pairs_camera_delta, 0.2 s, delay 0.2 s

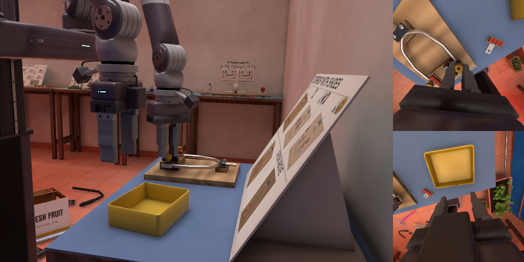R -138 36 602, -3 98 17, -32 16 -93, 56. L -71 50 829, -3 98 18, -86 6 -50, 20. Base. Camera 267, 3 -98 -18

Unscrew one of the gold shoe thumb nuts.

R: position x=+0 y=+0 z=+0 rotation rx=-0.1 ry=+0.0 rz=+0.0 | L: position x=+0 y=+0 z=+0 rotation rx=+0.0 ry=+0.0 rz=+0.1 grip=+15
